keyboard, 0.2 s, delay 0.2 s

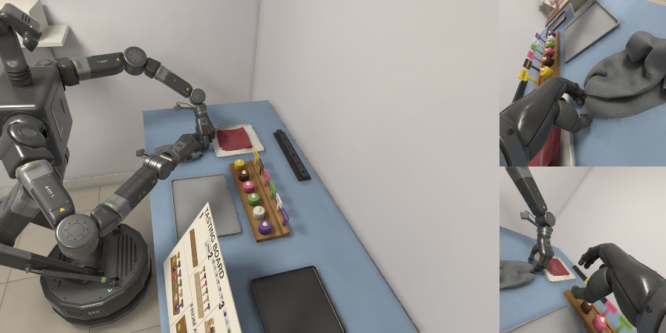R -162 768 966, 31 73 60, 34 -68 65, 46, tips 15 17 124, 24 77 125, 6 78 125, -10 40 66, -21 39 59. L -155 934 1210, 1 100 -4, -41 4 91, 28, tips 15 -25 125, 24 -69 125, 7 -68 125, -10 -40 66, -21 -39 60. Base. Camera 1770, 5 66 75, 100 -7 0

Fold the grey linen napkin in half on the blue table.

L> x9 thumb 0 -6 0 index 0 4 0 middle 0 5 0
